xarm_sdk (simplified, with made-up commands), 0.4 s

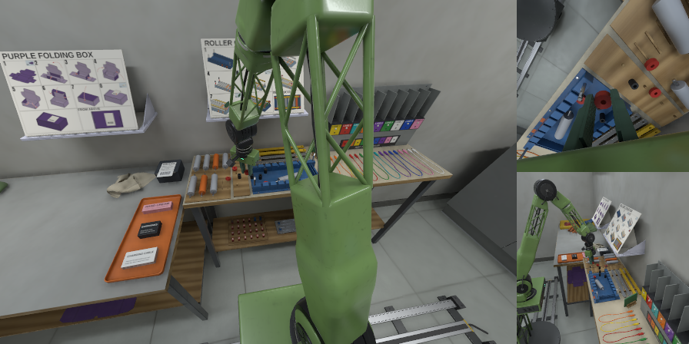R 616 145 94, 9 -6 -99, 55 83 0, 25. Base. Camera 23 182 627, 74 -11 -66, -15 -99 0
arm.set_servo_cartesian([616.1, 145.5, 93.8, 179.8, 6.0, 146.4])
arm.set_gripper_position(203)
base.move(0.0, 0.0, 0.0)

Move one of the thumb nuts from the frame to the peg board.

arm.set_servo_cartesian([607.5, 160.6, 39.4, 179.5, 5.9, 136.1])
arm.set_gripper_position(124)
base.move(-0.1, 0.0, 0.0)
